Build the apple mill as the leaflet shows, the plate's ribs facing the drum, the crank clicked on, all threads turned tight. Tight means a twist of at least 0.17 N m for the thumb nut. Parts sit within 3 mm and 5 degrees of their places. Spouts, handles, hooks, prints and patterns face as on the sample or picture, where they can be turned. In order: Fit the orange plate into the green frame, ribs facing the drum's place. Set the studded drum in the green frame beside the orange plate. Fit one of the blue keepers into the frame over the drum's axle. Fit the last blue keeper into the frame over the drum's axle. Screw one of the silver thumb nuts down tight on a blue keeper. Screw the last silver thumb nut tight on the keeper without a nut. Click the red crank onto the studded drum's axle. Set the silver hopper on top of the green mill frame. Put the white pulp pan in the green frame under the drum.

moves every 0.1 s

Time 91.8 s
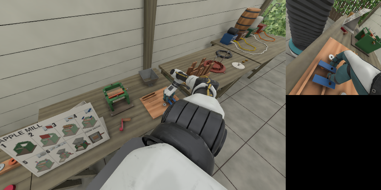C552 R559674371506599490413500452026t515525625i524566626m506566625r490540567l479539559e574585323 E450551

Ri500494500m500496501
Rt500506500i500494500m500496501
Rt500507500i500494500m500495500
Rt500502500i500499500m500494500
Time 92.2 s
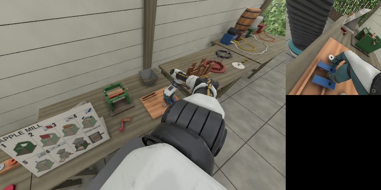C552 R558674371506599491413500451017t515529625i524560626m506561626r490540567l479539559e574585323 E450551

Rt500501499m500494500
Rt500509498i499494498m500498499r500500499
Rt501519495i498490497m499495497r500500497l500500498
Rt502527491i498487495m499492495l500500497
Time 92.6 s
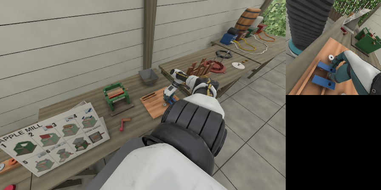C552 R558674371506599490413500452014t515529625i524558626m506559625r490540565l479539559e574585323 E450551

Rt503527490i497486495m499490495r500500497
Rr500500497l501500497
Rr500500497
Rr500500497l501501498
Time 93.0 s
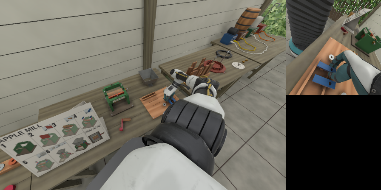C552 R559674371506599490413501452013t515531625i523558626m506559625r490540562l479539556e574585323 E450551

Rr500500497l500500498
hold
Rr500501497l500500498
hold
R498497498
